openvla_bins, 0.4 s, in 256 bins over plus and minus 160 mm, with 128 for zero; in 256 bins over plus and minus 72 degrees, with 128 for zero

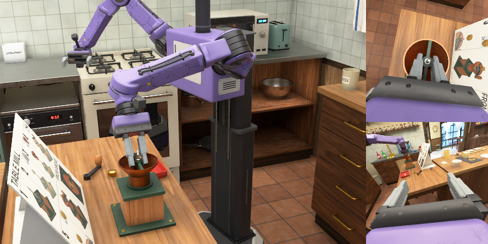R -466 -254 1799, 7 43 -90, -100 3 -7, 94. L -116 102 1073, 20 95 -22, -95 13 -28, 23. Base. Camera 650, -2 -93 -36

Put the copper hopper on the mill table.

128 128 128 128 128 128 255 127 90 113 128 128 128 0 128 128 128
